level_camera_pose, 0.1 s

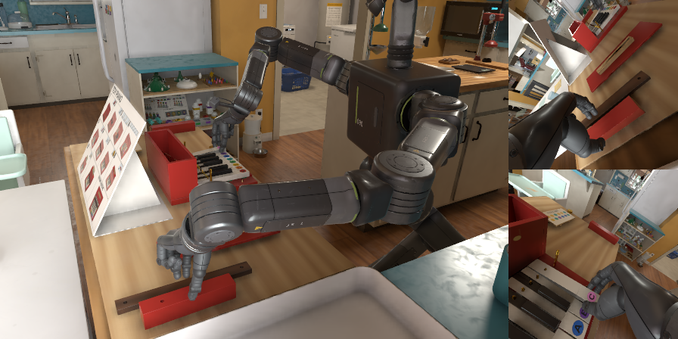R -113 494 1245, -16 99 -7, -52 -2 85, 21, tips 17 28 126, 21 65 127, 3 64 125, -10 40 66, -21 39 60. L -115 484 564, -15 99 -8, 46 0 -89, 44, tips 14 -17 125, 23 -76 125, 6 -77 125, -10 -40 67, -21 -39 59. Base. Camera 1416, 0 42 91, 100 -1 0
R472623561484599493448498585021t500500500i500500500m500500500r500500500l500500500 L471621391485599492546500411044t500500500i500500500m500500500r500500500l500500500 B500500500

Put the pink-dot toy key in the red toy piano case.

R472624561484599493448498585024t500498499i500502499m500502499
